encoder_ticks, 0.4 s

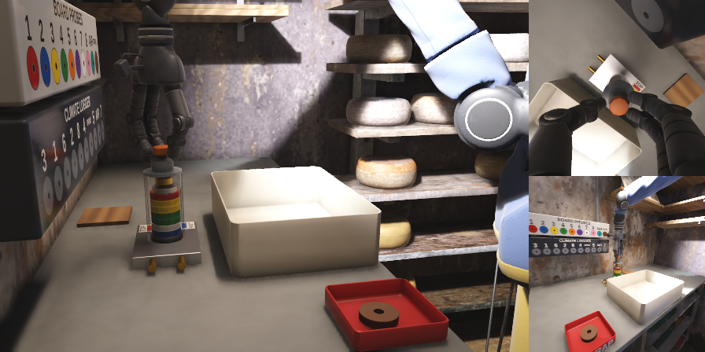R joints -2 147 -24 105 -47 48 -148, 528 -727 1063, 0 0 -100, -15 -99 0, 34, tips 0 -29 177, 15 27 178, -15 27 178. Torso joints 498. Base. Camera 1162 -108 1222, -82 -52 -24, -53 85 -1
2024,3720,1776,3243,1517,2590,360,34,0,-29,177,15,27,178,-15,27,178,498,0,0,2048

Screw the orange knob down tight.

2035,3690,1805,3237,1458,2577,383,19,0,-21,177,15,18,178,-15,20,178,497,0,0,2048
